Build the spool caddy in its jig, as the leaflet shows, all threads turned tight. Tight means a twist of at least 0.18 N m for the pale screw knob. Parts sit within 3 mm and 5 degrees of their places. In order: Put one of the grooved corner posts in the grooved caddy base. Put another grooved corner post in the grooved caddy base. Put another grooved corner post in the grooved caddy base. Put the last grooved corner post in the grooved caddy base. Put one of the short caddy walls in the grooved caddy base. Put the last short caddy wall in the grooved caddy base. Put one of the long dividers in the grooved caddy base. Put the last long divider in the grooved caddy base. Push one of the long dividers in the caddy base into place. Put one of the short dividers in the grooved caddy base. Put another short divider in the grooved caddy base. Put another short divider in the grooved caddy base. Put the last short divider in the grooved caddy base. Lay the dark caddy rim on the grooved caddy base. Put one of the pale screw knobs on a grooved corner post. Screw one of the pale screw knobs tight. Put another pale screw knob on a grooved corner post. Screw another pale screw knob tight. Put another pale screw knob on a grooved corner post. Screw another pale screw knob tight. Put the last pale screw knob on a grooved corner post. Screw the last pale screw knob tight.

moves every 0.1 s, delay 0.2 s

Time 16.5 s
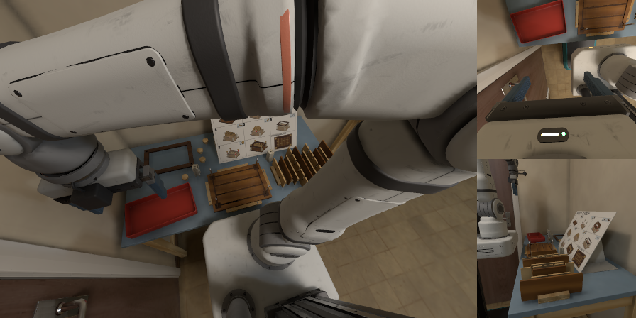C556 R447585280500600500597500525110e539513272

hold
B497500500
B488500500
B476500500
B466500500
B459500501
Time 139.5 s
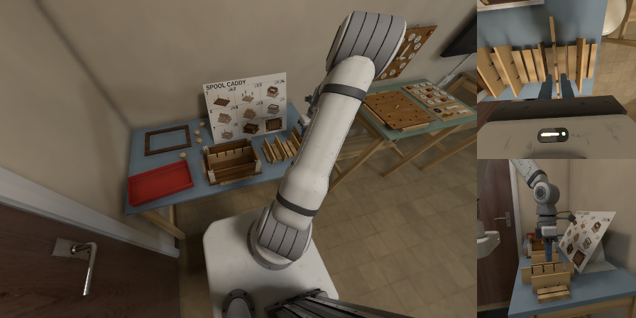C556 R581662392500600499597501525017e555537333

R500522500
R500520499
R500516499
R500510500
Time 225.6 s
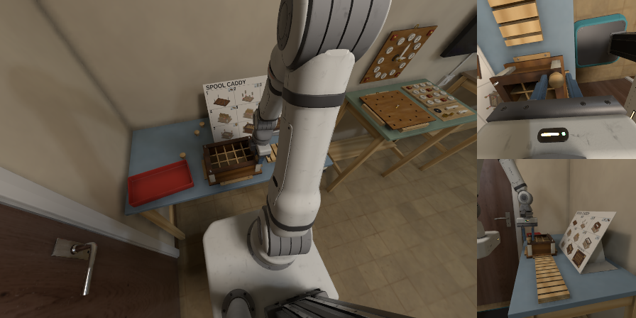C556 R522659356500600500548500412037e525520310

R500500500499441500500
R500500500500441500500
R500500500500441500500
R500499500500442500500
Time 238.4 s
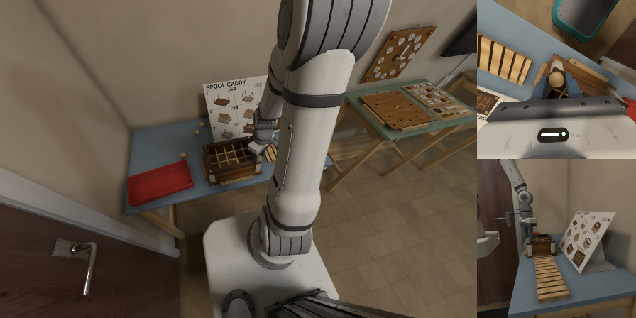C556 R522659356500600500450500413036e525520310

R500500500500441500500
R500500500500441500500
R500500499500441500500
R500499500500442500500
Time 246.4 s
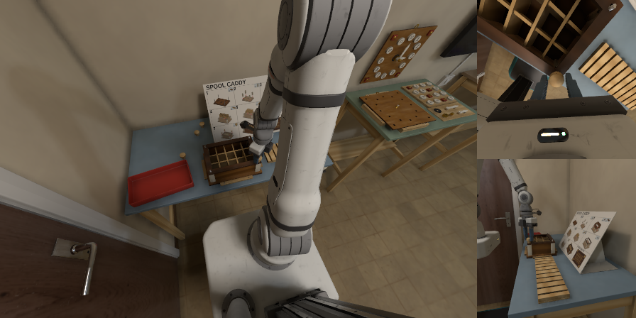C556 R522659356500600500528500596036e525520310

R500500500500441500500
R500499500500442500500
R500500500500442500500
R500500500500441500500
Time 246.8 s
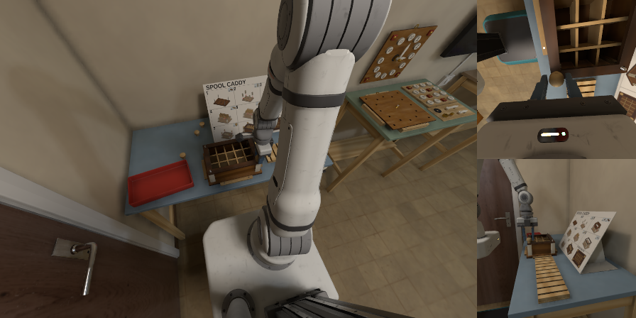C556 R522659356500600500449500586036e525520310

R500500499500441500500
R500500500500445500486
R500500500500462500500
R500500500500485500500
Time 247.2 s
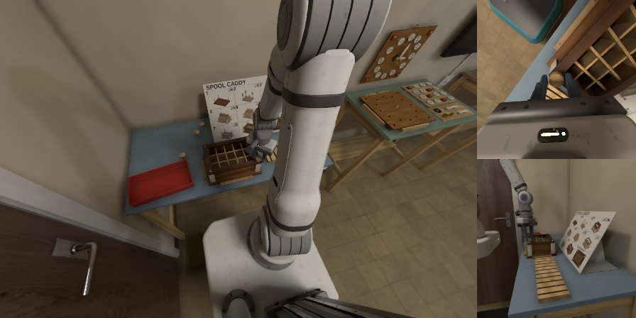C556 R522659356500600500403500526036e525520310

R500499500500516500500
R500499500500541500500
R500499500500554500500
R500499500500556500500
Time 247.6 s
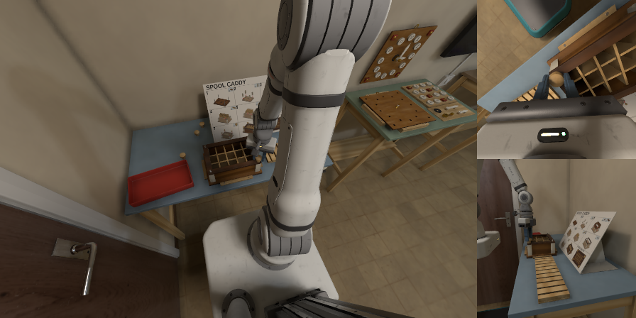C556 R522659356500600500410501544029e525520310

R500499500500556500490
R500499500500556500500
R500499500500556500500
R500499500500556500500
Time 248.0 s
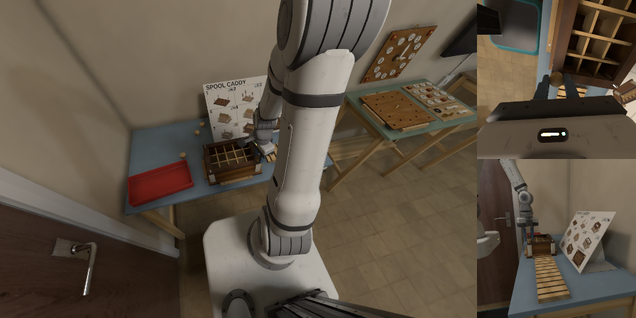C556 R522659356500600499467501594029e525520310

R500499500500557500500
R500499500500557500500
R500499500500556500500
R500499500500556500500
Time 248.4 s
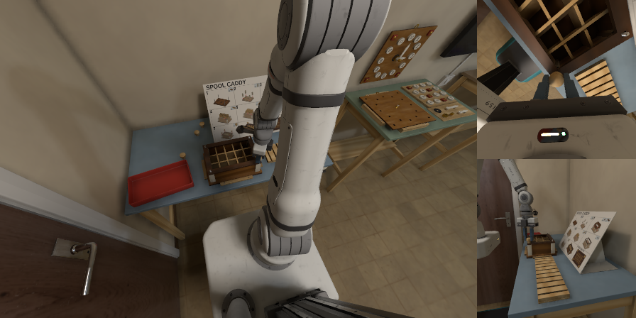C556 R522659356500600499552501585029e525520310

R500499500500556500500
R500499500500556500500
R500499500500556500500
R500499500500556500500
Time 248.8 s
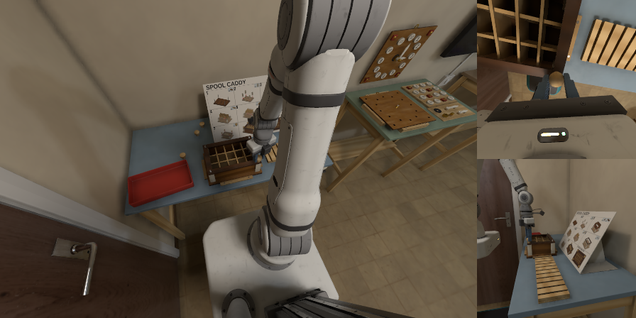C556 R522659356500600499594500534029e525520310

R500499500500556500500
R500499500500556500500
R500499500500556500500
R500499500500555500500
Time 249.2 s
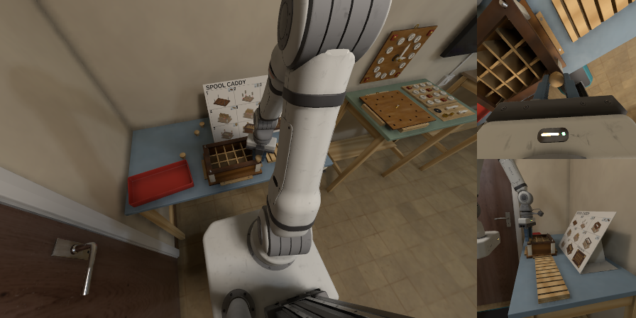C556 R522659356500600500591500458029e525520310

R500499500500549500500
R500499500500541500500
R500499500500537500500
R500499500500536500500
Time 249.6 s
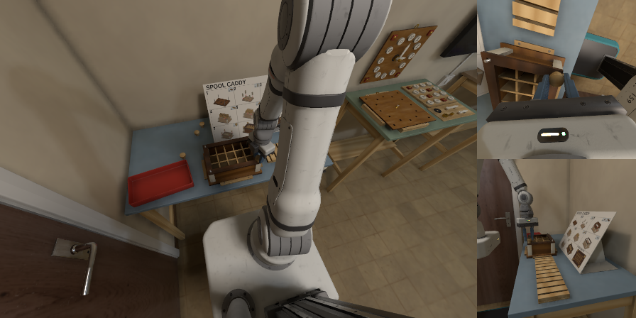C556 R522659356500600500544500410029e525520310

R500499500500536500500
R500499500500534500500
R500499500500523500500
hold
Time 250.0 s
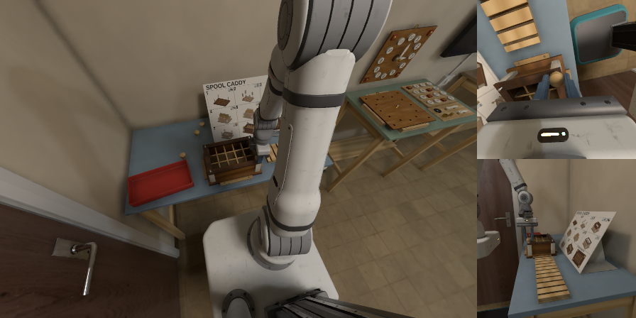C556 R522659356500600500497500400029e525520310

hold
R500500500500501500500
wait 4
R500500500500506500500
R500500500500517500500
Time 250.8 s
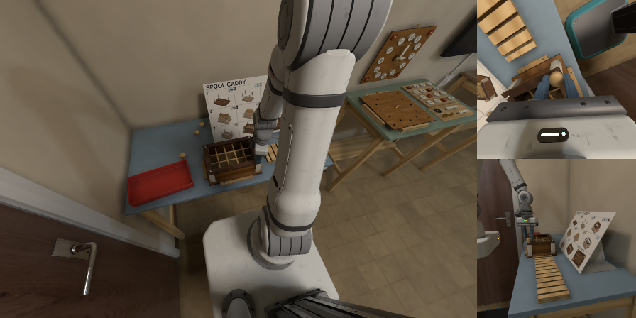C556 R522659356500600500488500401029e525520310

R500500500500520500500
R500500500500513500500
hold
hold
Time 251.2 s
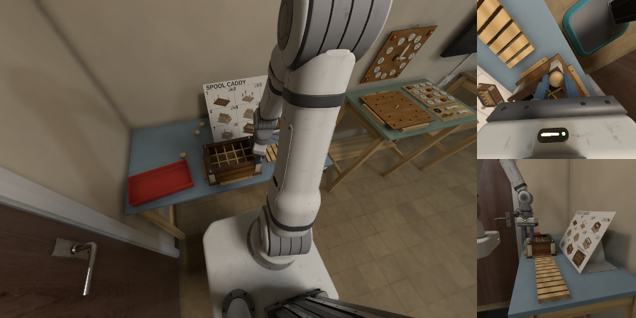C556 R522659356500600500470500405029e525520310

hold
hold
hold
R500501500
hold
hold
R500500500
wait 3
R500500500500500500518
hold
hold
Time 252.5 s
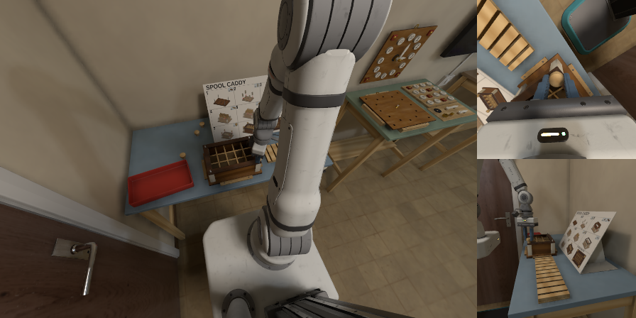C556 R522659356500600500469500405032e525520310

hold
hold
hold
R500491500
R500482500
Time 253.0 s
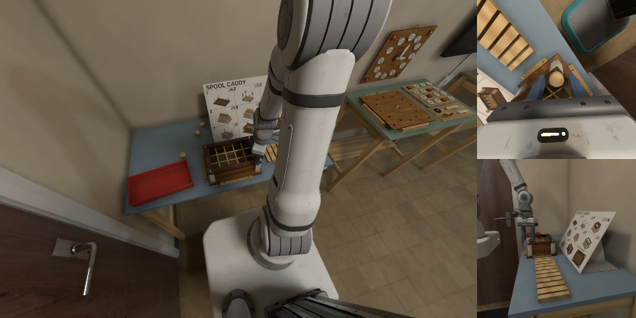C556 R522659356500600500469500405047e525520310

R499476500
R497478501
R491486507500498499500
R483495512500496499500
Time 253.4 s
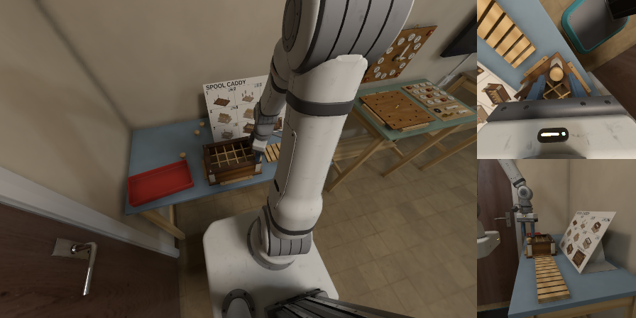C556 R521651356500600500469500405047e525517302

R472502520500493499500
R464505526500491498500
R457506531500490497500
R454506532501490498500
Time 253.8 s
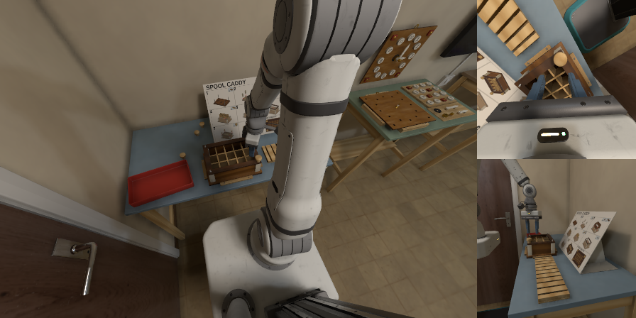C556 R509651365503600500479501402047e521519307

R453506532501490498500
R453506532500489498500
R452506532500489498500
R452506532500490498500
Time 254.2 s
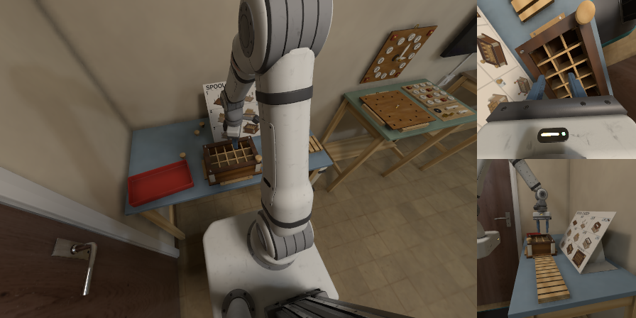C556 R490653378506600501494501400047e511525319

R453506531500490498500
R453506532500490498500
R453507532500489498500
R453506532500489497500
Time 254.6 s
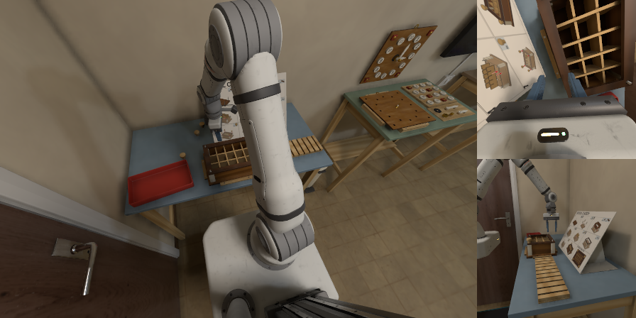C556 R474656390509600501506501400047e500534328

R455507533500490497500
R458509536500491498500
R466513541500493499500
R475516546500495499500
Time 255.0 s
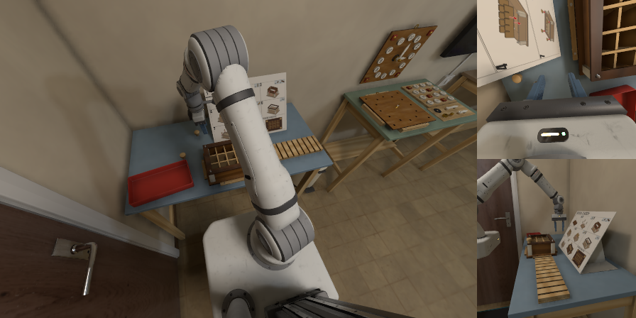C556 R455659403513599502520500402047e488547338

R485519549
R493520549501499500500
R499517542
R500514531
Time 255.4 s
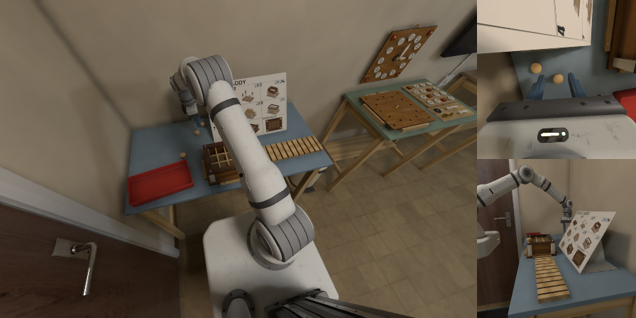C556 R448667424514599503525499403047e482566350

R500513518
R500513509
R500511503
R500507501
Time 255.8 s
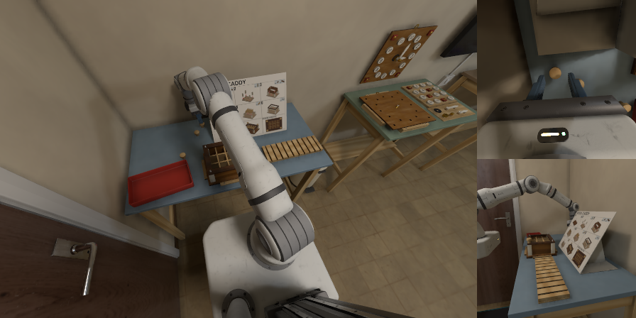C556 R448672431514599503525500403047e482577355

hold
hold
hold
hold
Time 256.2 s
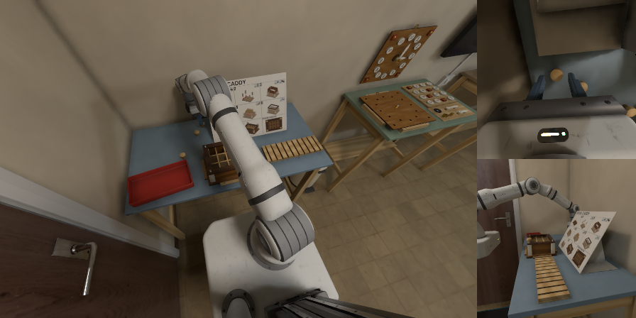C556 R448674431514599503525500403047e482578356

hold
R500505500500499500500
R500510500
R500516499
R500517500
R500517500
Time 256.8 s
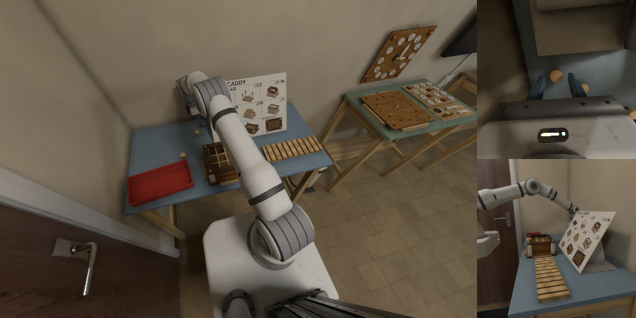C556 R448678431514599504525500403047e481580356

R500513500
R500507500
R500502499
hold
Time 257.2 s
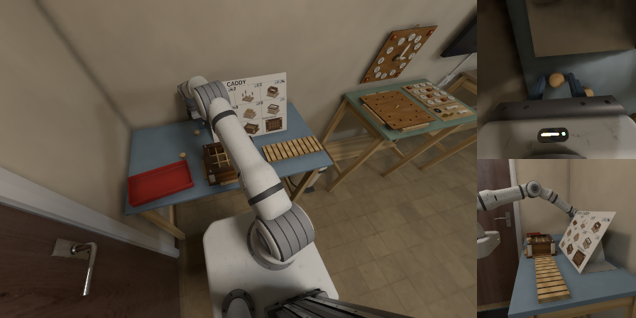C556 R447683431514599504525500403047e481583357

R500500500500500501460
R500499500500500501460
R501499500500500500460
R500499500500500500462
hold
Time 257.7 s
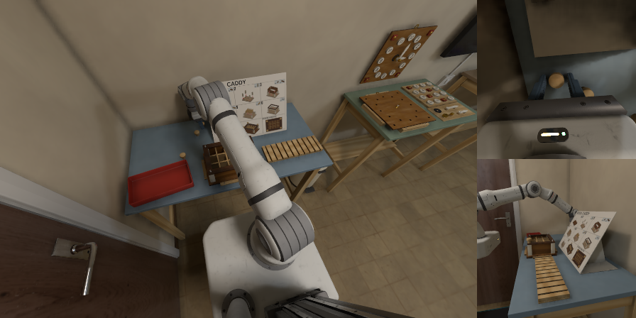C556 R447683431513599504525500403033e481583357

R500500500
hold
hold
hold
hold
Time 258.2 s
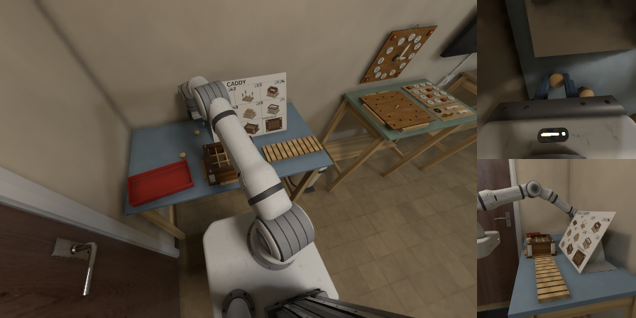C556 R447683432513599504525500403029e481583357

R500492499
R499485499
R496479498500498500500
R493480495500495500500
R488480489500491500500
R485479483499489501500
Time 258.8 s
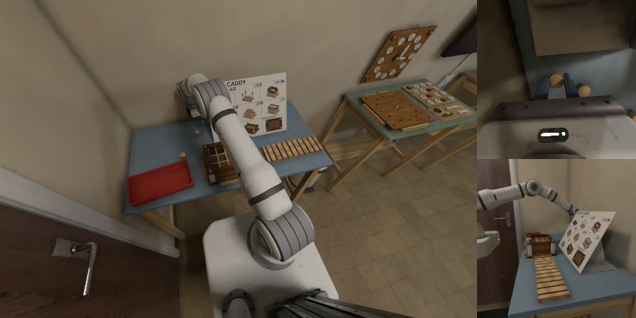C556 R446677431513599504527500404029e481579356

R487482476499486501500
R493487470499485501500
R499491463499483500500
R503491459499482501500
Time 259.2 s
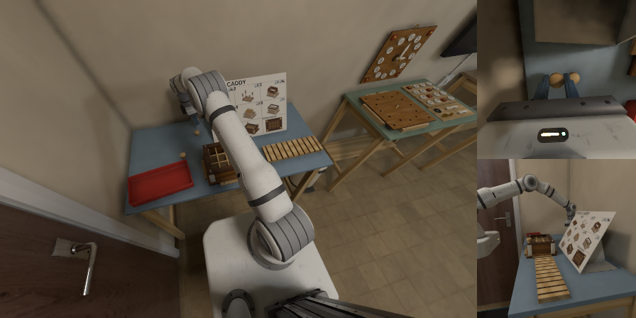C556 R441669422511599505545500411029e480568349

R508491461499481501500
R516490466499481501500
R525490472499481500500
R533489478499481500500
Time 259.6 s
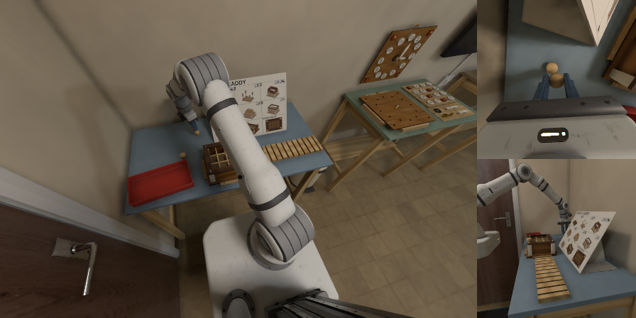C556 R443666408509599507564500423029e483553340

R541487485499481500500
R547486489500481500500
R550485491500482500500
R551485491500481500500
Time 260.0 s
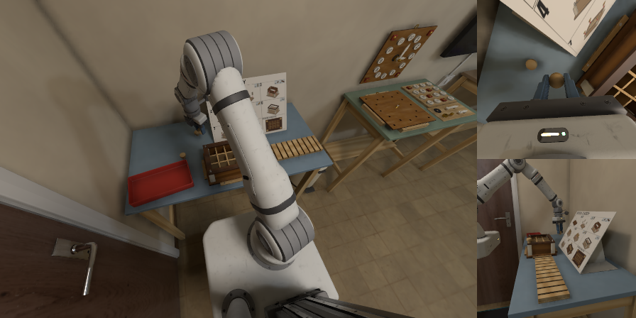C556 R460661399506599509584500446029e492541334

R551486492500481500500
R551486491500481500500
R550486491501481499500
R550485491501481499500
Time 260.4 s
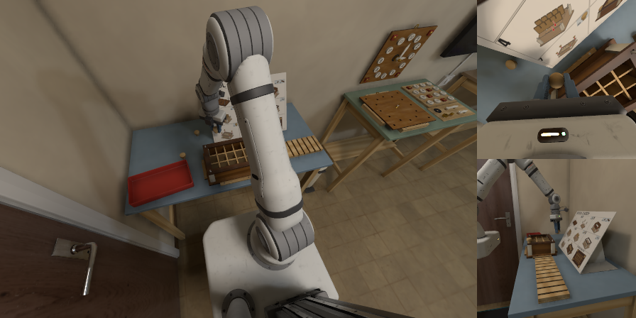C556 R480655396502599510595501470029e505532328

R550486492501481499500
R550486492501482500500
R543488493501484499500
R535491494501486499500
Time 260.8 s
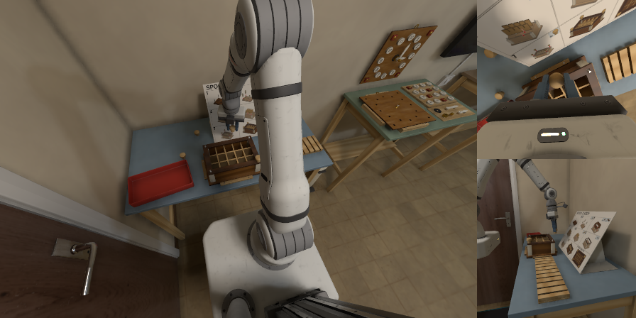C556 R498650393500599512600501493029e516526321

R525499496500490499500
R518507497500493499500
R509515499
R503517500
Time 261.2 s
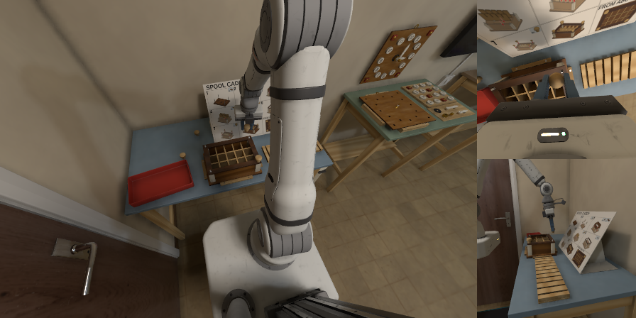C556 R511648391498599513599500510029e522524319

R500514500
R500508500
hold
hold
